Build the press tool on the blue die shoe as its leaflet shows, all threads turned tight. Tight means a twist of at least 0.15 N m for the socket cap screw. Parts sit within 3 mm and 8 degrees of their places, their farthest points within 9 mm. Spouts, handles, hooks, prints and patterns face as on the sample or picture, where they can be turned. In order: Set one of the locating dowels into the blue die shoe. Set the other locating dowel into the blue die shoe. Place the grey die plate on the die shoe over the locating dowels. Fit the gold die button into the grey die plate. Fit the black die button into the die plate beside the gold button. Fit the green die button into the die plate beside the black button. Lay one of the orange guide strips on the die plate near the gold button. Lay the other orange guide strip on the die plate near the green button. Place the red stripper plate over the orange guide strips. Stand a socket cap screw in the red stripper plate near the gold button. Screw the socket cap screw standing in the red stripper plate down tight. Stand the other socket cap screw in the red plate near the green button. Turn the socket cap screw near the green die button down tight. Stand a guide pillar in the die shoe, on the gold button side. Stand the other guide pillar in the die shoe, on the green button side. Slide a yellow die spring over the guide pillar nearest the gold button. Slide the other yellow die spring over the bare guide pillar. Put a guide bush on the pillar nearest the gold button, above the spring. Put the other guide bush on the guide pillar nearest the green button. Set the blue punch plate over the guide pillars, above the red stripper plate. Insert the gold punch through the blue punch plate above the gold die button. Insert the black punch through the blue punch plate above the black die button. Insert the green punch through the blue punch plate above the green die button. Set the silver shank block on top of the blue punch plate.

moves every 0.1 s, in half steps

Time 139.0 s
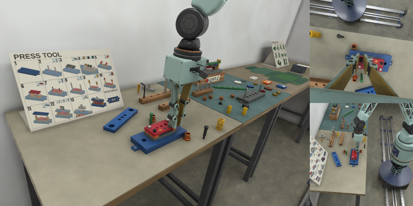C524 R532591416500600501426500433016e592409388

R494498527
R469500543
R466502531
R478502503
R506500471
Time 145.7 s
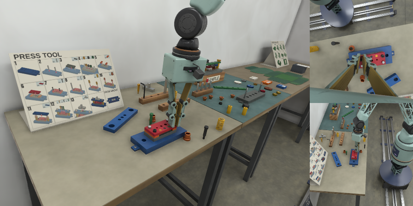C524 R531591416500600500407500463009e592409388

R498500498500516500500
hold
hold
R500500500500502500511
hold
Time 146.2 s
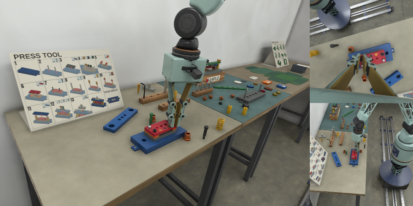C524 R531591416500600500405500469009e592409388

hold
hold
R500500500
hold
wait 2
R500480500
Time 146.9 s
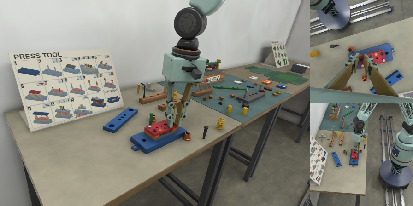C524 R531591416500600500405500469021e592409388

R499462508500502500500
R500448542500512500500
R497454581500522500511
R497462609498528498500
R496468622500530498500
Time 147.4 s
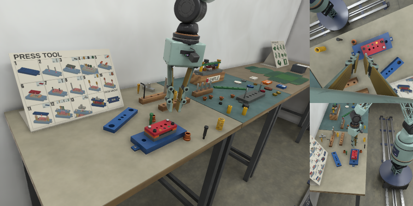C524 R530580430500600500402500482021e598407392

R495478628502532500500
R497480628502534500500
R498482630502534500500
R498482630504534499500
R497484628504532499500
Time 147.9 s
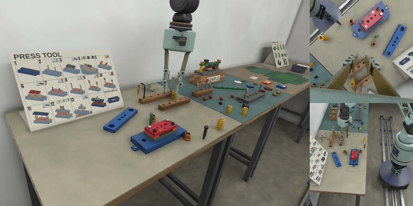C524 R529574462500600498401500511032e599412409

R496482630504532499500
R496484630504534499500
R498484630506534499500
R496486630506532499500
R495492628504532499500
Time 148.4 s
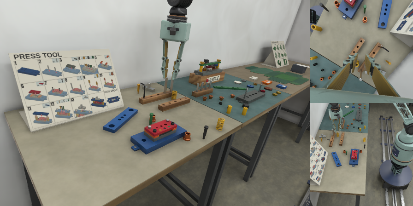C524 R528569495501600498408501540032e597421426

R497504613504530501500
R498514591506524501500
R499522553506514501500
R499524522
R501518504
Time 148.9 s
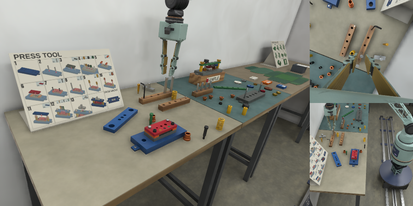C524 R528572514500600499417501555032e595430438

hold
hold
hold
R500512500
R500524500
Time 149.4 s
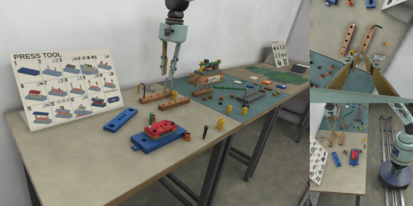C524 R528573514500600500416500555032e595430437

R500538500
R500542500
R500538500
R500526500
R500510498
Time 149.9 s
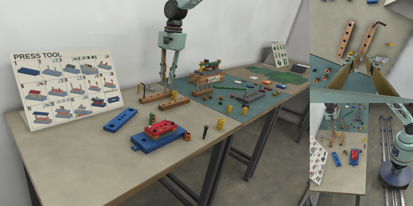C524 R528583514500600500416500555032e593433440

hold
hold
R500500502500500500476
hold
hold
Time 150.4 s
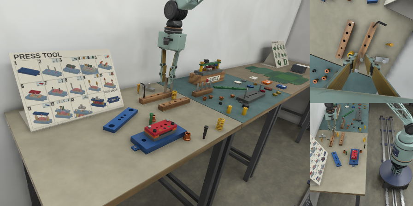C524 R528583514500600500416500555028e593433440

hold
hold
hold
hold
hold
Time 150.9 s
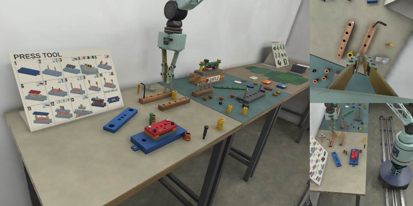C524 R528583514500600500416500555014e593433440

hold
hold
R500482500
R500464500
R500446498
R498442488
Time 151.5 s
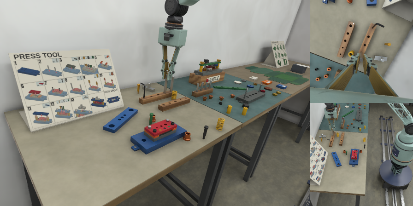C524 R527577514500600500416500555014e594431438

R491444453500496500500
R482452416500494500500
R477470388500492498500
R475484376499492496500
R475492374498492498500
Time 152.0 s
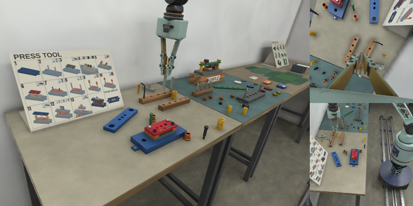C524 R523567493500600502414499551014e596420422

R475492374496492499500
R473490375496492501500
R473490375496492499500
R475490374496492499500
R473492377496492501500
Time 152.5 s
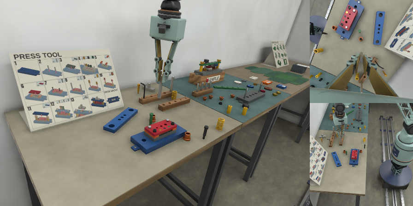C524 R516565460501600503410499544014e595412404

R475492374496492501500
R474490372496492501500
R473490375496490499500
R473490377496490499500
R473490375496492499500
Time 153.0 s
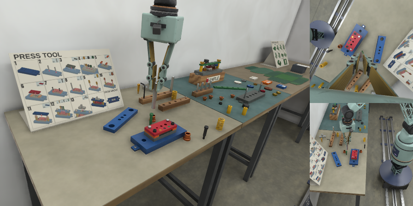C524 R510563431501600503407499538014e595407387

R475496374496492501500
R474512382496492501500
R478534396494492501500
R485562431
R494574471
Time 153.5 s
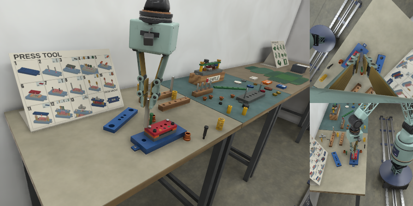C524 R504568400501600503405500531014e590407375

R497562496496500501500
R500538502
R500514502
hold
hold
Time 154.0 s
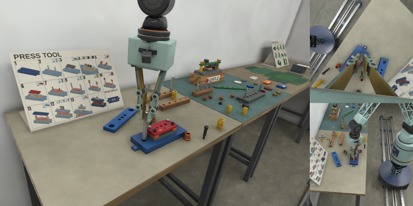C524 R504578400501600501405500531014e585411376

hold
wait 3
R500500500498500500500
hold
R500502500498500500500
R500502500
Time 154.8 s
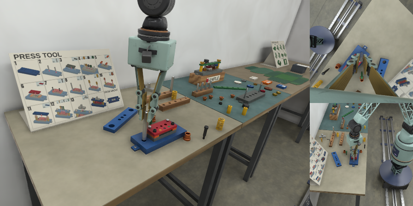C524 R504578400501600500405500531014e585411377

R500506500
R500510500
R500516500
R500522500
R500526500
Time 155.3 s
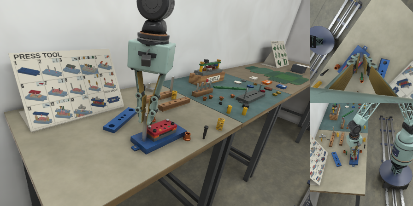C524 R504580400501600500405501531014e583412377

R500528500
R500528500
R500530500
R500532500
R500538500
hold
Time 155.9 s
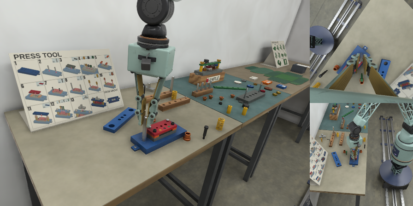C524 R504583400500600500405500531014e581413378

R500536500
R500518500
R500504500
R500500500
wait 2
R500500500500500500514
hold
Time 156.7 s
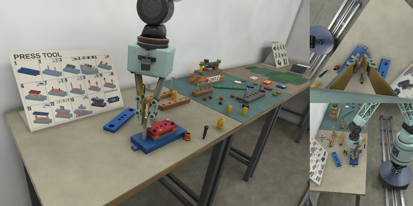C524 R504583400500600500405500531014e582413378

hold
hold
hold
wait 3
R500484500
R500466500
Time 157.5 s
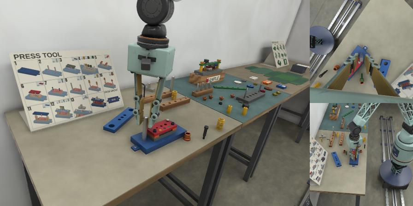C524 R504583400501600500405500531028e582412378

R502448500
R503446506
R509448537500506500500
R518456574500514498503
R527472607498520498500
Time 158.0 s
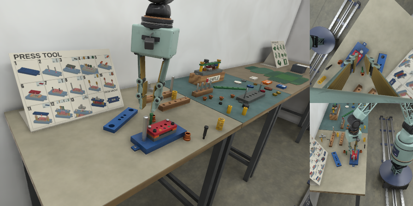C524 R506569407500600500407500536028e591408379

R532484619500522500500
R534496627500522500500
R536498626502522500500
R534502629504524497500
R534500627504524497500
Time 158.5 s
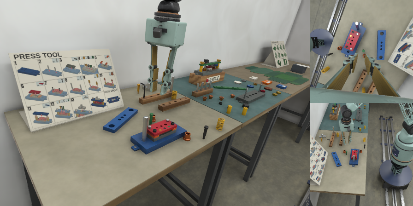C524 R514567439500600498416501554031e595409395

R534500627504524499500
R534500629504522499500
R535500626504522499500
R534500627506524499500
R534500627506524499500
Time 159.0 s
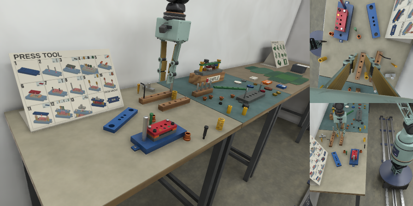C524 R522566468500600498427501568031e598414412

R534500627504522499500
R534502629504522499500
R534504627504524499500
R533504625504524499500
R533508623504522499500
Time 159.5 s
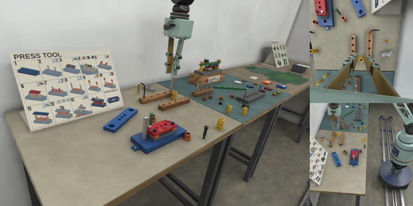C524 R532566504500600498445502583031e600422430

R527518609506520499500
R522526588506516499500
R513530553506510499500
R505526522
R498516502
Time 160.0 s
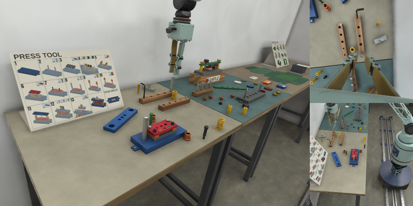C524 R537571523500600498455501589031e600430442

hold
R500500498
hold
R500502500
R500512500
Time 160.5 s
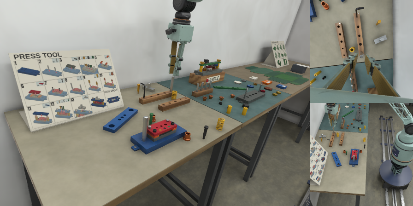C524 R537573523500600500455500589031e600430441

R498524500
R498538500
R500542500
R500536500
R500526500
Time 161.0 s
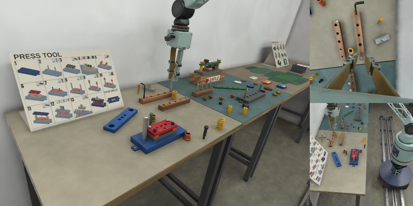C524 R537581523500600500455500589031e598433444

R500512500500500500500
hold
R500498500
R500498500500500500476
R500500500
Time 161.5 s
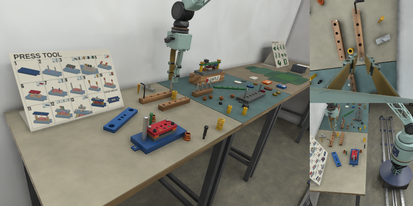C524 R537583523500600500455500589031e598434445

hold
hold
hold
hold
hold
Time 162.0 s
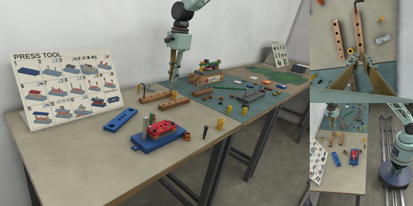C524 R537583523500600500455500589014e598434445

hold
hold
hold
R500484500
R500466500
R500448498
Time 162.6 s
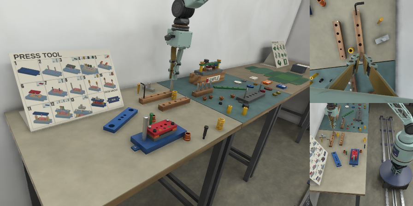C524 R537578523500600500455500589014e598433444

R501440492500498500500
R499442460500494500500
R497446422500488500500
R495466392500484498500
R498482379498482498500
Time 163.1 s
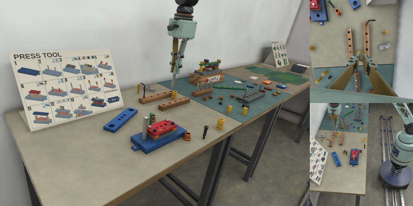C524 R536567506499600502447498585014e603421431

R495498376496480499500
R497504373496480499500
R495508376496480499500
R497508375496480499500
R497506375496480499500
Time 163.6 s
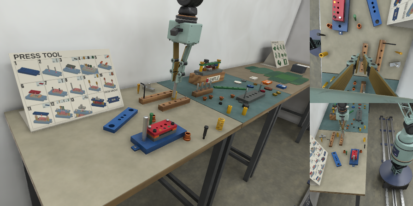C524 R535568473499600502433498574014e604411412

R497506373496480499500
R497508375496482499500
R495510376496482499500
R495512376496480499500
R496516379494480499500
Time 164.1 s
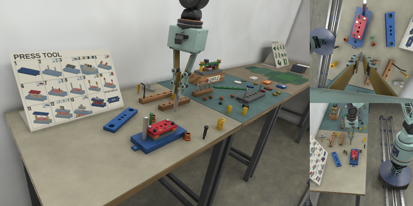C524 R534571441500600503421498561014e606404395

R496524396494484501500
R497530418494488501500
R499528452
R500524482496498499500
R500516498
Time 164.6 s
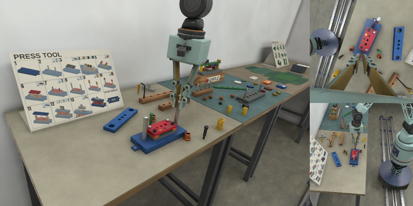C524 R534578426500600501417500555014e603404389

hold
hold
hold
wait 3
R500500500
R500502500
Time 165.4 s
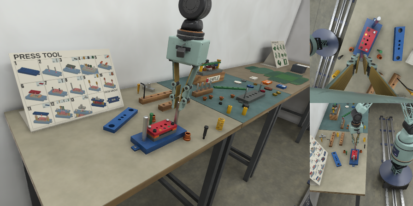C524 R534578426500600500417500555014e602404389

R500508500
R500512500
R500518500
R500520500
R500524500
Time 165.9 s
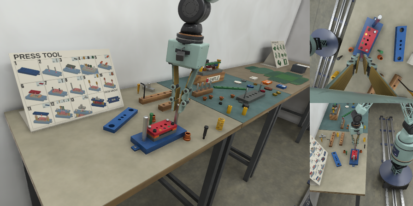C524 R534581426500600500417500555014e600405391

R500526500
R500526500
R500528500
R500532500
R500538500
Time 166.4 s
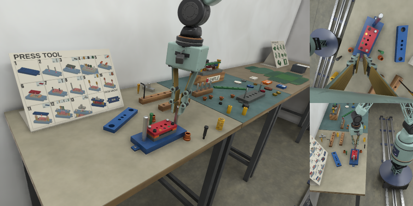C524 R534583426500600500417500555014e598406391

hold
R500534500500500500500
R500518500
R500502500
R500500500
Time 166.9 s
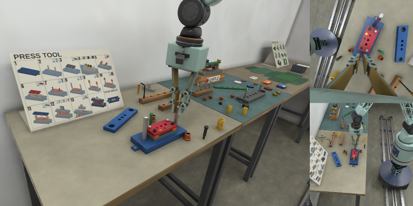C524 R534583426500600500416500555014e599406391

R500498500
hold
hold
R500500500500500500514
hold
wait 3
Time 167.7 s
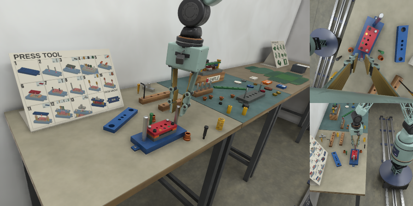C524 R534583426500600500416500555028e599406391

hold
R498484500
R498466500
R500450500
R506450501500502500500
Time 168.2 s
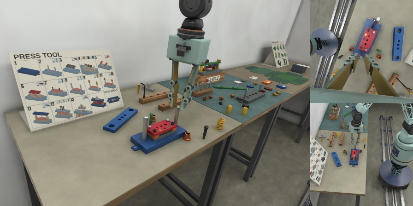C524 R534576426500600501417499555028e602404389

R533460508500514500500
R567476517500528500515
R597500527498542500500
R611518531498548498500
R617530532500552498500
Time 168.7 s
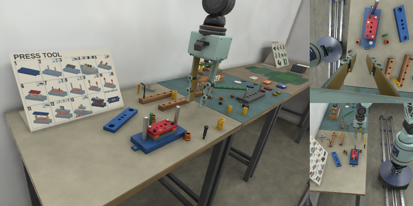C524 R555574432499600500438500578043e616398389

R617534530502552498500
R615540531501550496500
R609544529499548496500
R592546526501540496500
R571546518501530496500
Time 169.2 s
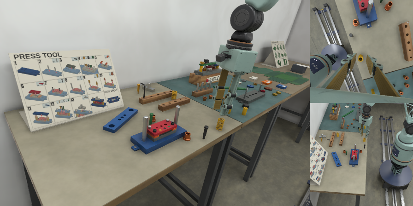C524 R582584439498600499474500597043e625397397

R538540509501518494500
R515530504
R502514500
R500506500
hold
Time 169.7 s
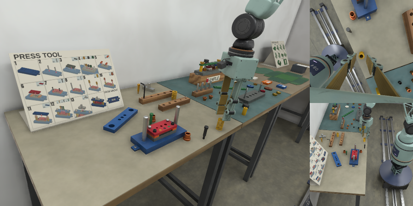C524 R585590440500600500480500598043e622400402

hold
hold
R500518500
R498536500
R498544500
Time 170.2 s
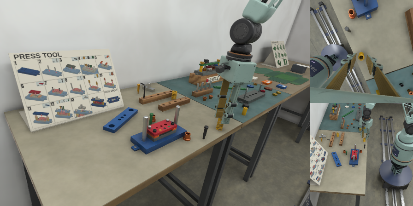C524 R585595440500600500480500598043e619402405

R498534500
R500518500
R500506500
hold
R500500500500500500474
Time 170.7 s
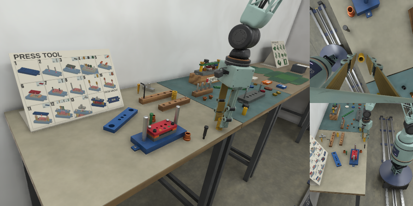C524 R585598440500600500480500598043e616404408

hold
R500500500
hold
hold
hold
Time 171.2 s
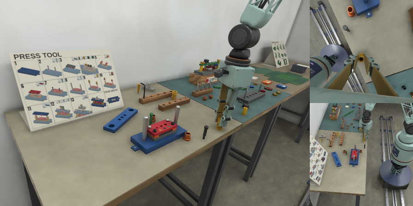C524 R585598440500600500480500598027e616404408

hold
hold
hold
hold
R498482498
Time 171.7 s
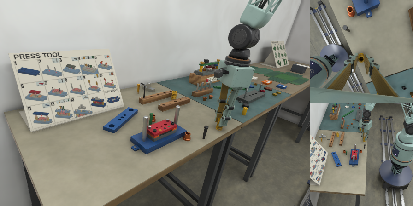C524 R585598440500600500480501598026e616404408

R489460495500498500500
R463440481500492500500
R431436467500488500500
R407436454500484500500
R398442449498480500500
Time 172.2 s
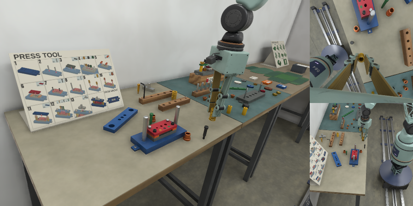C524 R570583433502600502470499596026e619399394

R394446448496480503500
R392450446497480505500
R393450444497480505500
R394452446497480505500
R392452446494480503500
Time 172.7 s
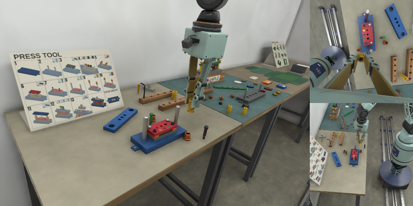C524 R542569419501600502454499589026e614398382

R392452448494480503500
R390452447496480503500
R392456446497480505500
R387468445497480505500
R390486446497480505500
